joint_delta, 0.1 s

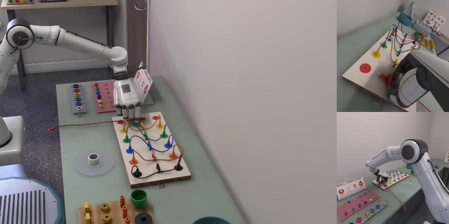R joints -3 26 90 -64 79 91, 685 -108 21, 11 0 -99, 0 -100 0, 0, tips 24 56 155, 26 75 158, 9 64 90, -14 61 80, -31 59 73. Torso joints 333. Base. Camera 387 -1562 1002, 25 81 -53, 96 -27 4

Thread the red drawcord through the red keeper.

Rt500500498i500501498m500497505r500498503l501499502 B500500500
